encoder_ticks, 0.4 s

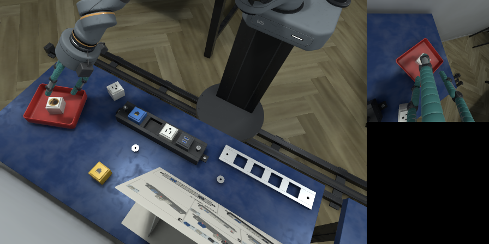R joints 25 11 56 76 -33 19 -46, 672 -467 112, 36 -43 -83, 37 -75 55, 72. Torso joints 777. Camera 916 53 751, -46 -18 -87, -49 87 8
2337,2175,2684,2912,1676,2267,1530,72,777

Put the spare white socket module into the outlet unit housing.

2299,2264,2600,3100,1976,2145,1853,72,777
